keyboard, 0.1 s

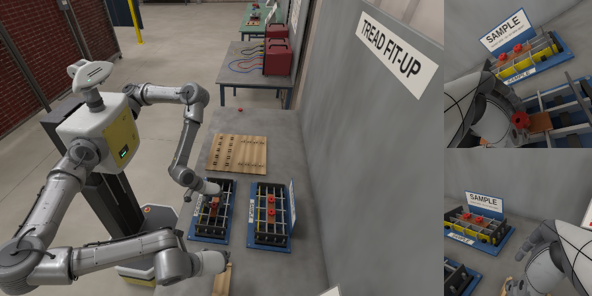R -43 807 364, 3 87 50, 100 0 -6, 21, tips 14 25 134, 17 77 136, 7 47 80, -11 43 71. L -63 897 628, 0 100 0, -99 0 -16, 24, tips 15 -30 134, 26 -69 135, 7 -71 135, -11 -44 70. Base. Camera 959, -2 66 75, 100 3 0

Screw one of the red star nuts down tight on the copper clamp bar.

R> w1 L> e12 x16 ring 0 0 -2
